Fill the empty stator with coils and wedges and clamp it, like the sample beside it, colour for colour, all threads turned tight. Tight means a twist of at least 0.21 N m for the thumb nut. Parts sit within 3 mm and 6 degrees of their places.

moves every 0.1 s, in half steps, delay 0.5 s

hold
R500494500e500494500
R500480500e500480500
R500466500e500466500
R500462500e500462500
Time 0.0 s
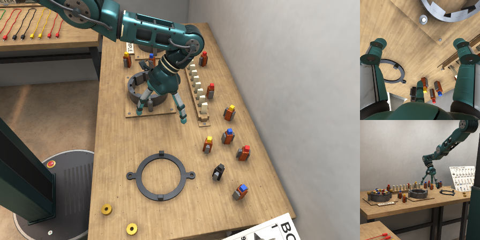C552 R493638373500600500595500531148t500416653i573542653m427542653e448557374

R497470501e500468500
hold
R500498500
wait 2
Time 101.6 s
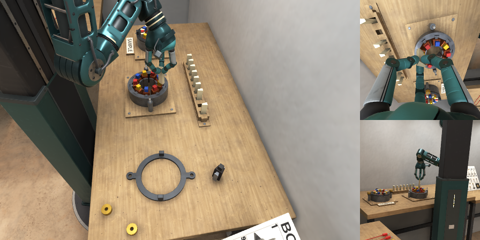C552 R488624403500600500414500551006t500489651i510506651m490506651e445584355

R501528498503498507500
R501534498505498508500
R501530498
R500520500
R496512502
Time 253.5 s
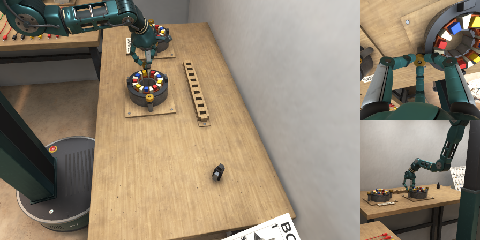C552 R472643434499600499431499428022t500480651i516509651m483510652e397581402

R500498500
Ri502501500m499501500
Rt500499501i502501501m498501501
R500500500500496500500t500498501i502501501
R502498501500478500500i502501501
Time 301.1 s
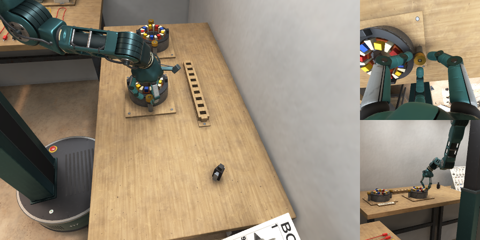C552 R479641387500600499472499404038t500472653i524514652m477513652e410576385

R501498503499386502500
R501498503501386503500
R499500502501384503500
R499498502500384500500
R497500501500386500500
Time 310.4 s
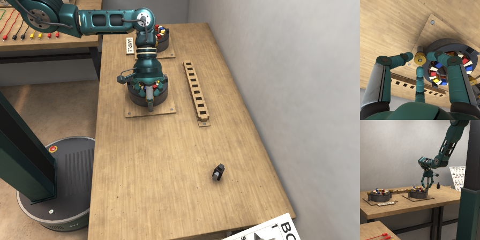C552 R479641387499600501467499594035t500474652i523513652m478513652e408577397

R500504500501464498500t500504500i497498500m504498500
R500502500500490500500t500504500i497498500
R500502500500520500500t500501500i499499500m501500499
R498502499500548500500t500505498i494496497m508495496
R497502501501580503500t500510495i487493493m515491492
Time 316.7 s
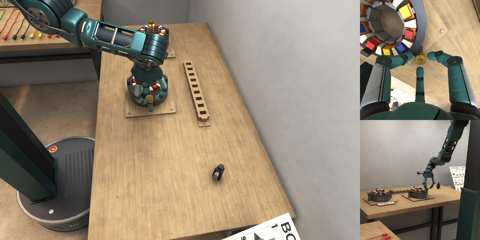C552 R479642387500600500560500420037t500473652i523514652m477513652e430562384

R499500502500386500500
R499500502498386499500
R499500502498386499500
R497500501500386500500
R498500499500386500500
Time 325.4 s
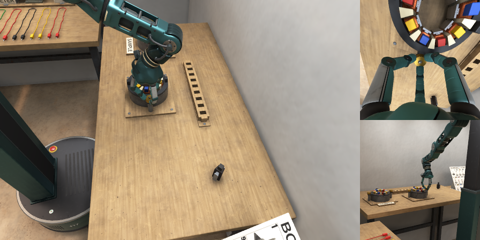C552 R479643387500600499597500474021t500482652i517510652m484509653e438553388

R501498498499616497500
R500498500499618497500
R502498501501620498500m534481473
R501500498500618500500
R501500498500616500500
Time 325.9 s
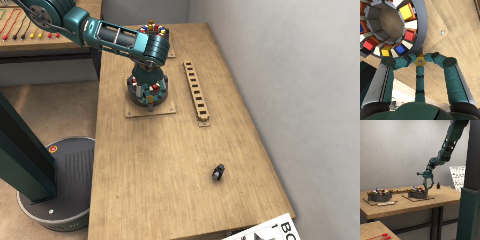C552 R479643387500600499526499403021t500481652i517510652m485509652e421569384

R500500500499616497500
R500500500499608497500
R501500503501586498500t500529483i467481473m535480471
R501500503498560499500
R502500501498532499500
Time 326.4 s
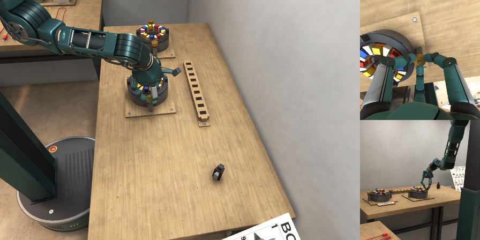C552 R479643387499600500430499429021t500481652i516509652m484509652e403579388

hold
R502500501
hold
Rt500518491i478487486m523486485
Rt500503498i496498498m505497498
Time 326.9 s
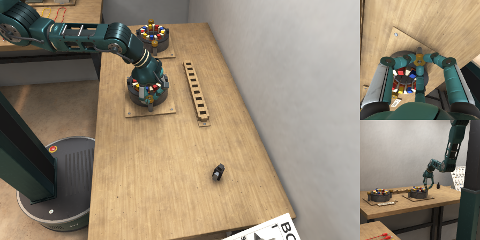C552 R479643387500600499401500485020t500481652i515509652m484509652e396582391

Rt500499500i501500500m499500500
Rt500499500i501501500
Rt500498500i501501500m499500500
Rt500498500i501501500m499501500
Rt500497500i501501499m499501499
Rt500499500
Rt500501500
hold
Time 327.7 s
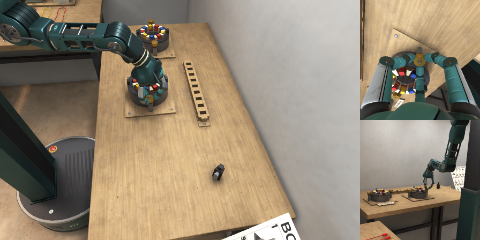C552 R479643387501600499401500487026t500479652i518510653m481511653e396582392

R498498499t500497500i504502500m496502500
R498496499i505503500
R500494500t500496501i504503501
R500490500t500498501
R500490500
Rt500499500
hold
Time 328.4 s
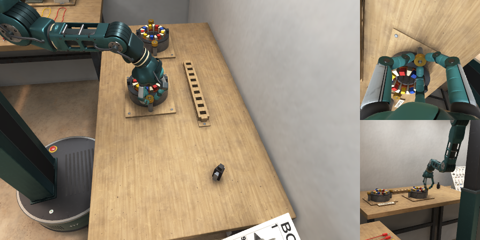C552 R479643387500600499401500487032t500476652i520512652m479512652e396582392

hold
R500488500
R500478500
R499476502500498500500
R498482503500494500500
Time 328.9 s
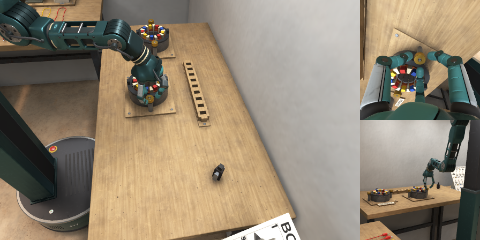C552 R479641387500600499401500487038t500472653i524514653m476514652e396582392

R499490506499480502500
R498496511499464502500
R498498515502444501500
R497498521502428501500
R497498524500416500500
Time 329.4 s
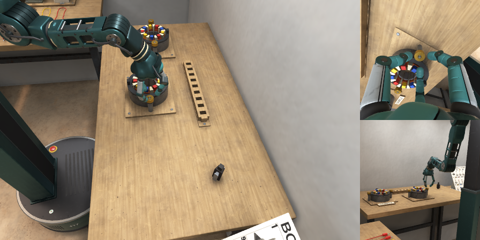C552 R479637387500600499401500485038t500472653i524514653m476514652e395582392

R498496527500408500500
R498496527502406501500
R498496527502406501500
R498498527500404500500
R497496528500404500500
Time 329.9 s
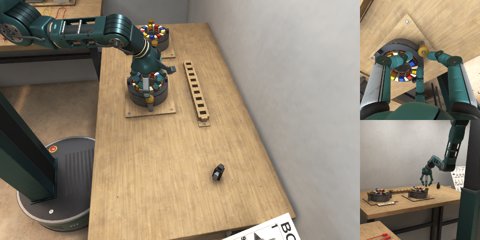C552 R478636392500600499423499437038t500472653i524514653m476514652e399581390

R497496528502406501500
R501496529501406498500
R515496530498406492500
R529496534497406486500
R543494537493410480500
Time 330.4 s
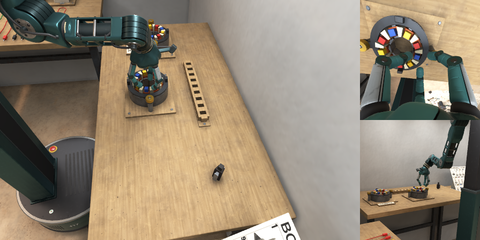C552 R477635399501600499498499400038t500472653i524514653m476514652e411576390

R550494537490412473500
R546494537489410472500
R537494536487408478500
R523494535484406484500
R511498532484406488500
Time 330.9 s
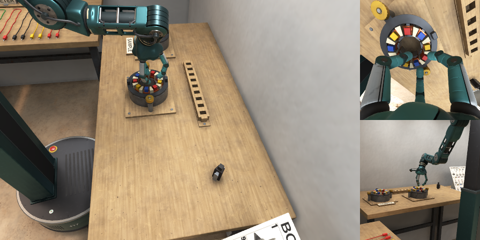C552 R482634407511599500574492433038t500472653i524514653m476514652e424568395

R496500530483406494500
R485502528480406502500
R468506525479406508500
R458506524479408515500
R446508519480410521500
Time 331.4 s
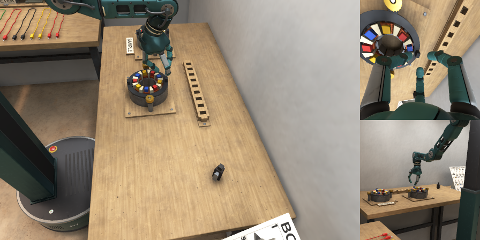C552 R491633417527596505596472511038t500472653i524514653m476514652e428564404

R441508516482412522500
R446508516484410519500
R458506519489408514500
R474504524493406508500
R486504527496406502500
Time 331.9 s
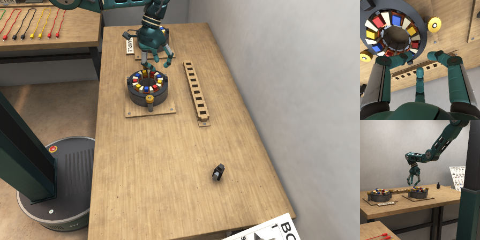C552 R482634423512599506555488583038t500472653i524514653m476514652e423566412

R493504526500408500500
R496504526500410500500
R497502521500422500500
R497502517501438498500
R497502512501458498500
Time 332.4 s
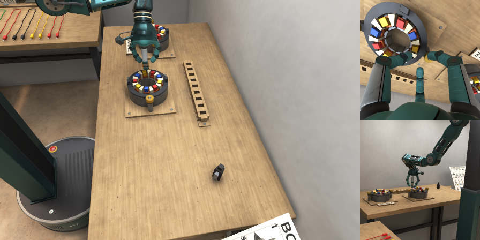C552 R473636428500600500475500597038t500472653i524514653m476514652e410573414

R499500506500476500500
R501500503500490500500
R500500500
hold
hold
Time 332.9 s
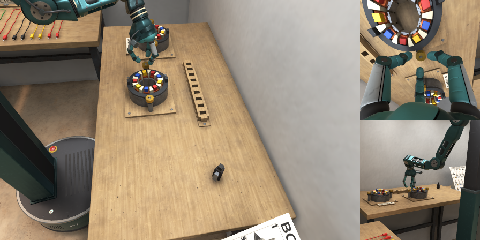C552 R472636434500600500423500563038t500472653i524514653m476514652e401578411

hold
R500504500500494500500
R500508500500486500500
R498514499500470500500
R498518499500458500500
R498522499501466498500
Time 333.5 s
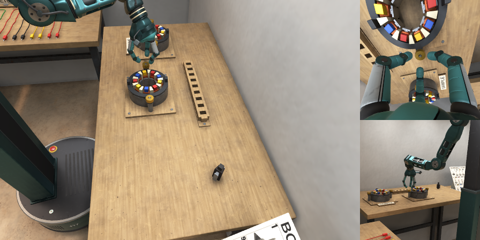C552 R472636434500600500420500560038t500472653i524514653m476514652e401578411

R499520502501484498500t500503500i497498500m502499500
R499516502t500505500i495497500m504498500
R502510501500498500500t500505500
R500506500t500505500i495497500m504498500
Rt500505500i495497500m504498500
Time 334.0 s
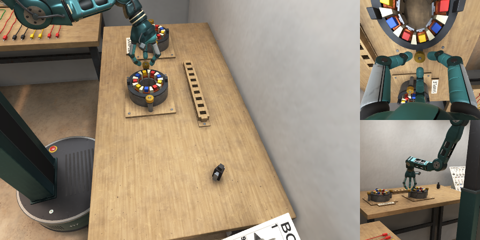C552 R472640434500600500407500538038t500472653i524514653m476514652e398580408

Rt500505500i495497500m504498500
R500500500500504500500t500500499i499500500m504498500
R500500500500524500500t500506497i492495496m506496497
R500500500500548500500t500518491i478487486m520488488
R500500500502578501500t500524488i472484481m527485482
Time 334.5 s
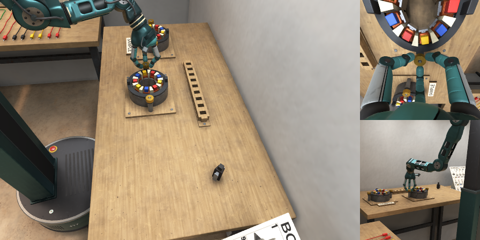C552 R471643434500600500406500535026t500479653i518510653m481511652e397580408

R502500501502600501500
R502498501499610502500t500523488i473484481m527484482
R502498501499612502500t500525486i469482478m530482478
R502498501500614500500t500528483i467481473m533481474
R502498501500614500500t500529482i465480472m534480472
